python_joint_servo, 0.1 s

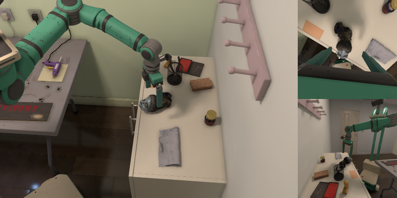R joints -31 97 103 103 -94 -73 -53, 613 -171 121, 1 -5 -100, -31 -95 5, 127. Camera 24 -846 1160, 41 49 -77, 76 -65 -1
arm.servo_j([-0.533, 1.688, 1.790, 1.801, -1.646, -1.279, -0.929])
arm.gripper.move(0.127)

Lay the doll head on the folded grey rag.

arm.servo_j([-0.514, 1.697, 1.803, 1.769, -1.649, -1.315, -0.881])
